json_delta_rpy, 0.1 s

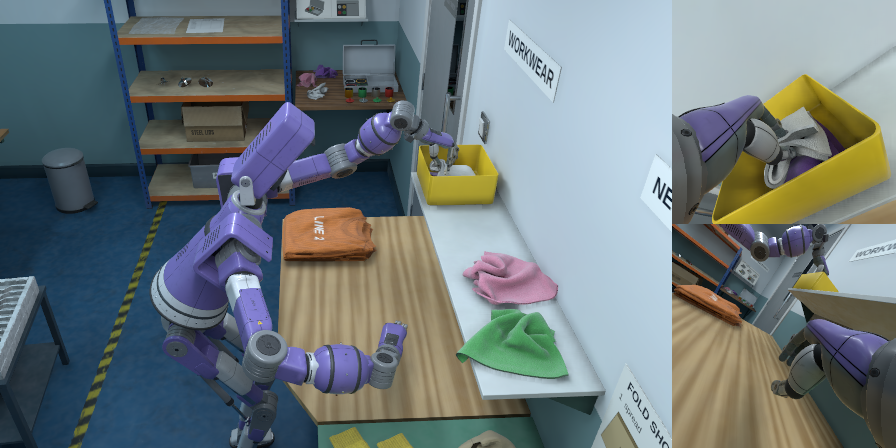R 484 -284 942, 20 54 -82, 28 77 57, 34, tips 15 23 124, 21 71 125, 4 71 125, -13 71 122. L 690 170 1252, 21 1 -98, -98 0 -21, 3, tips 18 -36 125, 22 -54 127, 9 -53 126, -13 -78 122. Base. Camera 267 -1461 2141, 4 83 -56, 100 -4 1

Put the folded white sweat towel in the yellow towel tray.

{"left": {"position": {"x": 0.8, "y": 0.0, "z": -0.1}, "rotation": {"roll": 0.0, "pitch": 0.5, "yaw": 0.0}, "grip": 0.02, "thumb": {"thumb_x": -3.6, "thumb_y": 24.9, "thumb_z": 11.5}, "index": {"index_x": 1.2, "index_y": -20.0, "index_z": 5.8}, "middle": {"middle_x": -1.5, "middle_y": -13.8, "middle_z": 3.5}, "ring": {"ring_x": 0.0, "ring_y": 6.1, "ring_z": 0.0}}}
